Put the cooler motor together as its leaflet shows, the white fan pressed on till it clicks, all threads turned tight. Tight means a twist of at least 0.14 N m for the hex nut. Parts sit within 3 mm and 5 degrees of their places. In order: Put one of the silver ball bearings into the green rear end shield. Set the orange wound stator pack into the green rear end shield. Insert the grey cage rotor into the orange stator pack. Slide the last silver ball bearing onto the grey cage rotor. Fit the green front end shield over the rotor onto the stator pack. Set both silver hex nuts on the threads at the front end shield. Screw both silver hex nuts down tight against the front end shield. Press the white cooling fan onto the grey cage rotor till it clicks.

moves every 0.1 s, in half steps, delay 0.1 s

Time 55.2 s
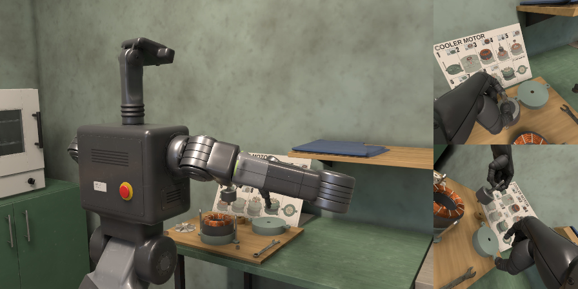C508 R542603611519590538482465592027t515517624i515576625m507543574r490541566l479539560e569566498 L510598646541588476439506421001t517466608i518444610m506455563r490457556l478458551e405594643

L462486431500508500500e482508494
L464492435500506500500e484510494
L470498445500506500500e486512493
L474506455e486512493
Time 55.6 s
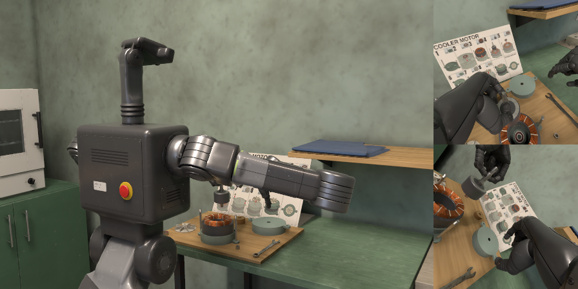C508 R542603611519590538482465592027t515517624i515576625m507543574r490541566l479539560e569566498 L503595633540588474436507424001t517466608i518444610m506455563r490457556l478458551e401596642

L482514468498504501500e485512491
L487524479498504501500e483514490
L492528492e483514490
L495528498e483512490
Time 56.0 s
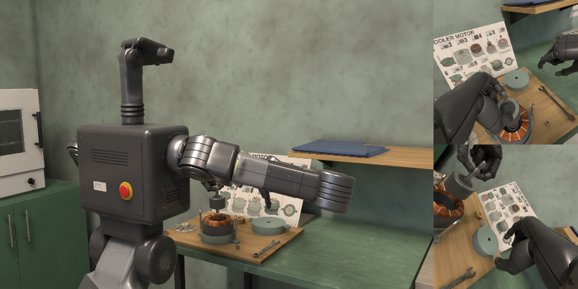C508 R542603611519590538482465592027t515517624i515576625m507543574r490541566l479539560e569566498 L500599626539588472434506425001t517466608i518444610m506455563r490457556l478458551e398599640

L496522500e488508492
L497512499e491506495
L497504499e497502499
Le498500501
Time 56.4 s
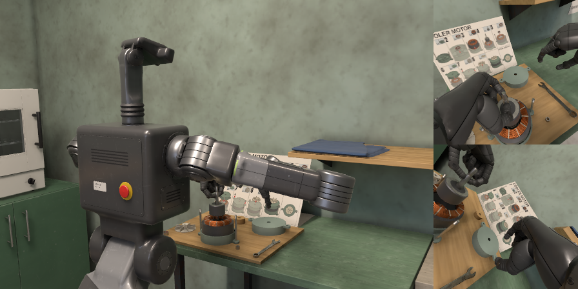C508 R542603611519590538482465592027t515517624i515576625m507543574r490541566l479539560e569566498 L499605625539588472433505426001t517466608i518444610m506455563r490457556l478458551e396601638

hold
hold
L496496500
L496502500502500499500
L497508499
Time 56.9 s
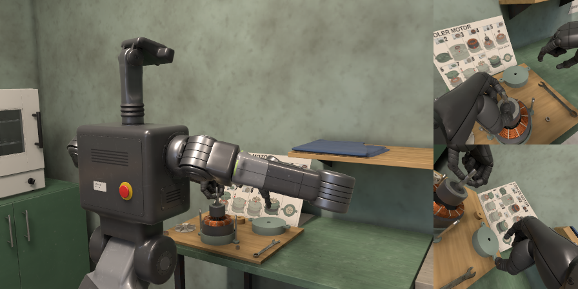C508 R542603611519590538482465592027t515517624i515576625m507543574r490541566l479539560e569566498 L500605625539588472433505426001t517466608i518444610m506455563r490457556l478458551e395601637

L497512499
L497512499
L496512500
L496510502
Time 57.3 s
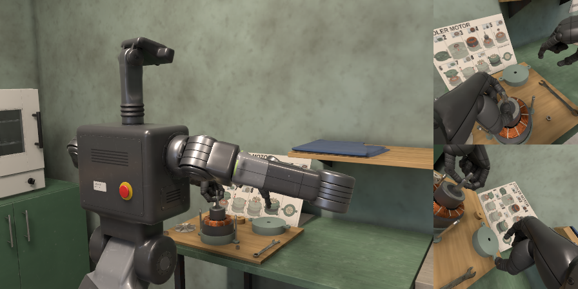C508 R542603611519590538482465592027t515517624i515576625m507543574r490541566l479539560e569566498 L500609625539588472433506426001t517466608i518444610m506455563r490457556l478458551e394603636

L496510500
L497510499
L496514500
L496518502
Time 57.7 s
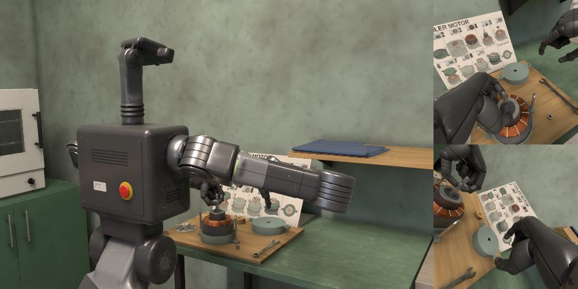C508 R542603611519590538482465592027t515517624i515576625m507543574r490541566l479539560e569566498 L500612625539588472433506426001t517466608i518444610m506455563r490457556l478458551e393604635

L496520500
L497518499
L497514499
L497510499
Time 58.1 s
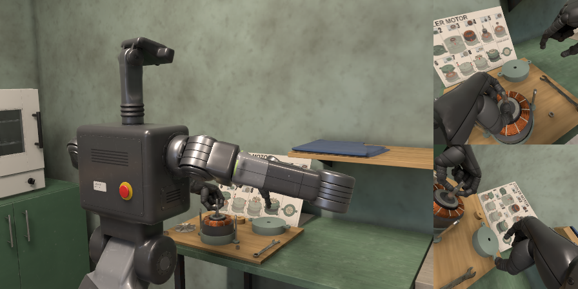C508 R542603611519590538482465592027t515517624i515576625m507543574r490541566l479539560e569566498 L500617625539588472433506426001t517466608i518444610m506455563r490457556l478458551e391606633

L496508500
L496504502
L498504501
L498502501
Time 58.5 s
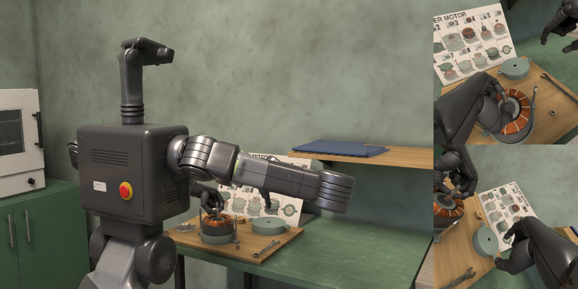C508 R542603611519590538482465592027t515517624i515576625m507543574r490541566l479539560e569566498 L499620625539588472433506426001t517466608i518444610m506455563r490457556l478458551e390606632

L497502499
hold
hold
hold
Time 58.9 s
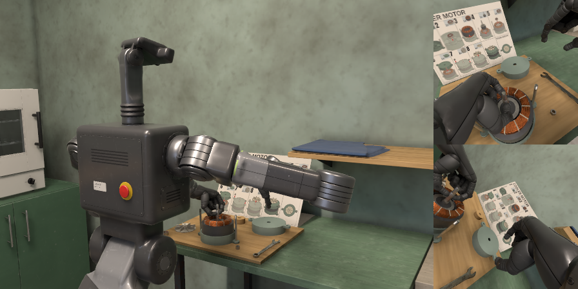C508 R542603611519590538482465592027t515517624i515576625m507543574r490541566l479539560e569566498 L500621625539588472433506426001t517466608i518444610m506455563r490457556l478458551e390607631

L497498499t504480487i505519484
Lt501493497i501507496
L497496499t500501500i500499500
Lt500502500
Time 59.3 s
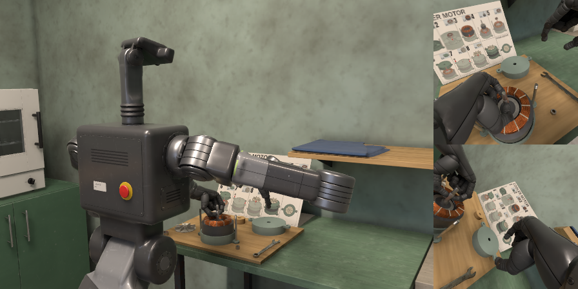C508 R542603611519590538482465592027t515517624i515576625m507543574r490541566l479539560e569566498 L500622625539588472433506426001t518466608i518444610m506455563r490457556l478458551e389607631

Li500498500
Lt500502499i500498499
Lt500505499i499493499m500500502r500501501l500501501
Lt500509500i499489498m500501506r500503503l501502503
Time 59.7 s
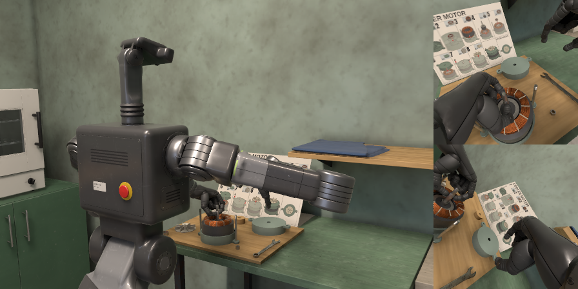C508 R542603610519590538482465592027t515517624i515576625m507543574r490541566l479539560e569566498 L500621625539588472433507426005t517468608i518442610m506455563r490457556l478458551e390607631

Lt499512500i498486499r500502506l501502505
Lt498511501i499488499m500500506
Lt499505499m500500506r500500503
Lr500500502l500500502
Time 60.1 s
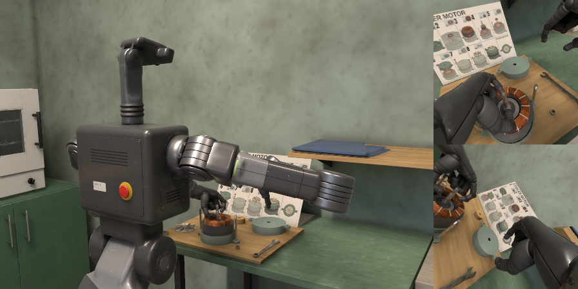C508 R542603610519590538482465592027t515517624i515576625m507543574r490541566l479539560e569566498 L500621625539588472433506426024t517481607i516427608m506456569r490460561l479461555e390607631

L498496501r500500502
L498484501m500500501r500500502l500500502
L498466501r500500502e510486518
L497446499r500500502l500500502
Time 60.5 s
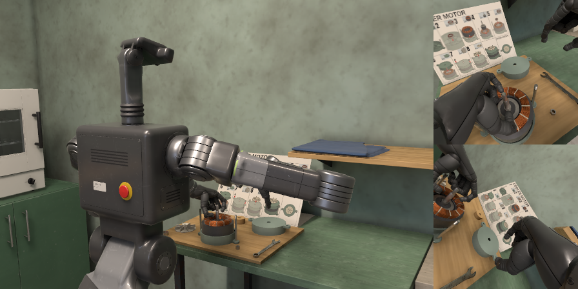C508 R542603610519590538482465592027t515517624i515576625m507543574r490541566l479539560e569566498 L499621625539588472433506426027t516482606i516424608m506456574r490460564l478461558e390607632

L496436500r500500502
L488440503501504502500
L475454507501510502500
L450474515502516504500
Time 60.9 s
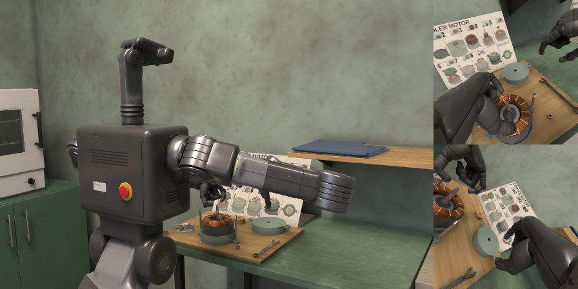C508 R542603610519590538482465592027t515517624i515576625m507543574r490541566l479539560e569566498 L499610625539588472433506426027t516482606i516424608m506456574r490460566l478461559e393603636

L426490521502520506500
L404508526502524506500
L394522528503526507500
L391534529503530507500
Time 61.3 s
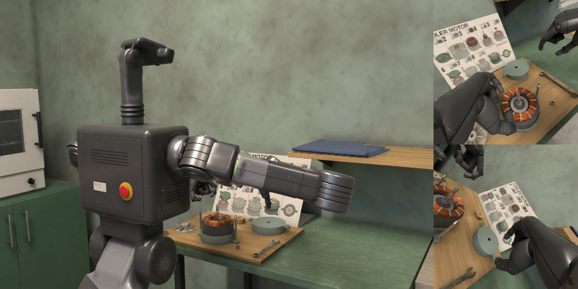C508 R542603611519590538482465592027t515517624i515576625m507543574r490541566l479539560e569566498 L487608629532590469424505435027t516482606i516424608m506456574r490460566l478461560e379596639

L391540529503530507500
L393550528505530507500
L398556526505530507500
L408564524505530507500
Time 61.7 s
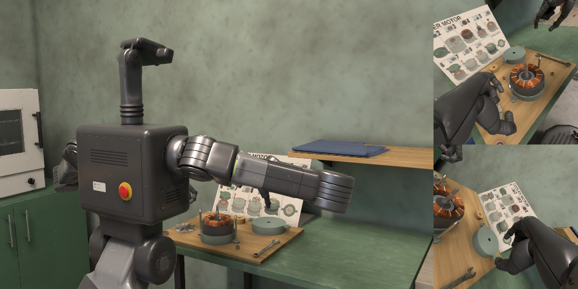C508 R541603611519590538482465592027t515517624i515576625m507543574r490541566l479539560e569566498 L465615634522592467413503451027t516482606i516424608m506456574r490460566l478461560e355584636

L421570523505528507500
L442572516504524505500
L465566509504518505500
L483554505503512503500
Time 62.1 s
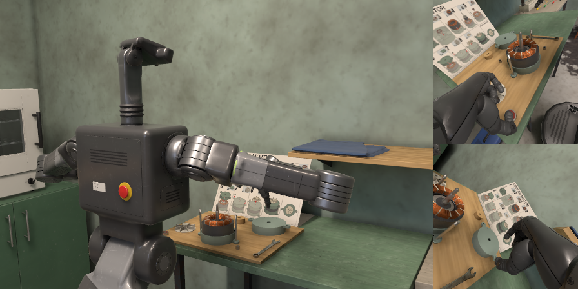C508 R541603610520590538482465592027t515517624i515576625m507543574r490541566l479539560e569566498 L449628638512593466405501467027t516482606i516424608m506456574r490460566l478461560e345575632

L494540501
L500520500
hold
hold
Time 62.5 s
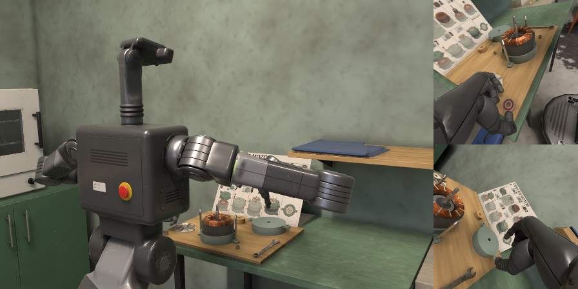C508 R541603611520590538482465592027t515517624i515576625m507543574r490541566l479539560e569566498 L447637639509594467404500473027t516482606i516424608m506456574r490460566l478461560e345577631

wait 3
L503500501
hold
L503500501
hold
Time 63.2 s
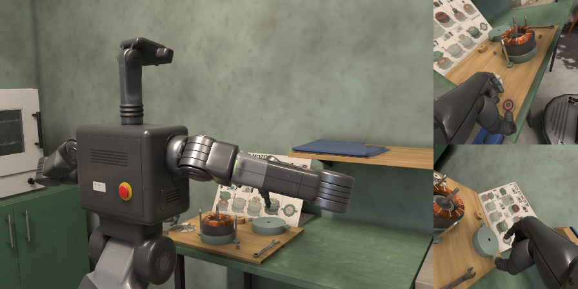C508 R541603610520590538482465592027t515517624i515576625m507543574r490541566l479539560e569566498 L447637639509594467404500473027t516482606i516424608m506456574r490460566l478461560e345577631

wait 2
L500506500
L502516499
L502526499
L499530498
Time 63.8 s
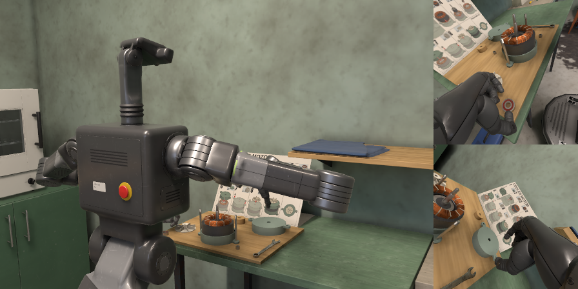C508 R541603610520590538482465592027t515517624i515576625m507543574r490541566l479539560e569566498 L448638639509594467404500472027t516482606i516424608m506456574r490460566l478461560e346578631

L499526498
L500520500
hold
hold
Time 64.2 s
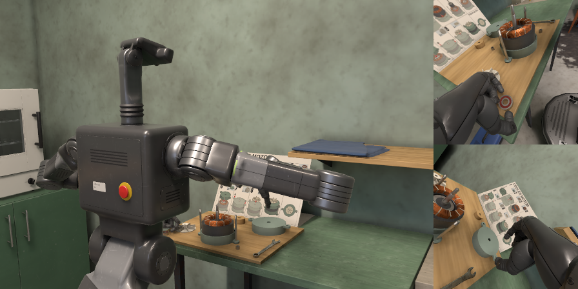C508 R541603610520590538482465592027t515517624i515576625m507543574r490541566l479539560e569566498 L448644639509594467404500473027t516482606i516424608m506456574r490460566l478461560e346581630

hold
Lt500498500i500503500
Lt500495500i500505500
Li500505500
Li501505500
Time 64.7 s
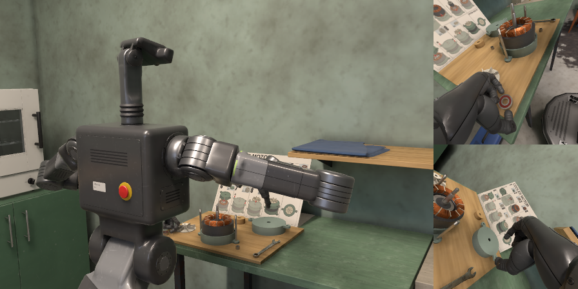C508 R541603610520590538482465592027t515517624i515576625m507543574r490541566l479539560e569566498 L448644639509594467404500472022t516479606i517428608m506456574r490460566l478461560e347581630

L500500500i501505500
Lt501499500i501505500
Lt500504500i500505500
Lt500499499i500501499
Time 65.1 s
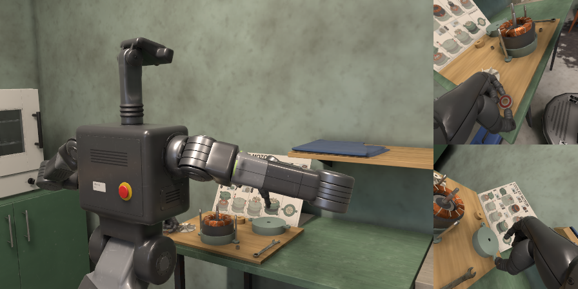C508 R541603610520590538482465592027t515517624i515576625m507543574r490541566l479539560e569566498 L448644639509594467404500472018t517477606i518433608m506456574r490460566l478461560e347581630

Lt500495499i500502498m500500498r500500498l501500498
Lt501491498i501504498m500500497r500500497
Li501505498m500500497r500500497l501499497
Lt500493499i501507498m500500497r500500497
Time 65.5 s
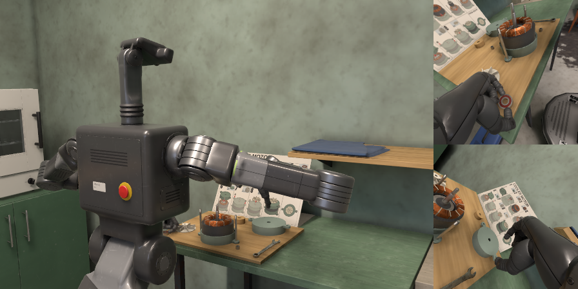C508 R541603610520590538482465592027t515517624i515576625m507543574r490541566l479539560e569566498 L448644639509594467404500472016t517476606i517433607m506456572r490460564l479461558e347581630

L500496500t500494498m500500497r500500497l501500498
L500488500i501508497m500500497r500500497l500500498
L502474499m500500497r500500497l500500498
L506456498500498500500
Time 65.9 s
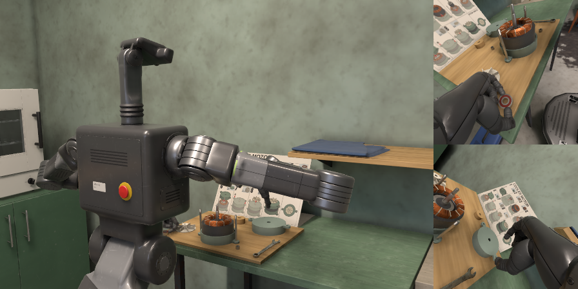C508 R541603611520590538482465592027t515517624i515576625m507543574r490541566l479539560e569566498 L448643639509594467404500472015t517475607i517433608m506456568r490460560l479460555e346581630

L514440496500496500500m500500497r500499497l500499498
L531424491500494500500
L549416488500494500500
L570414481500492500500m500499498r499499499l500499498
